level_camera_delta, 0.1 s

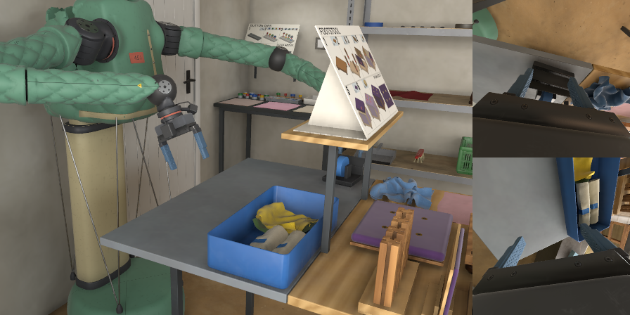R -128 373 1223, 37 91 -20, 80 -43 -43, 110. L 467 507 1767, -18 93 -33, 88 0 -47, 70. Base. Camera 1385, 1 28 96, 100 -2 0

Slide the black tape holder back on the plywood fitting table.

R500500500 L504526497500500499500 B500500500
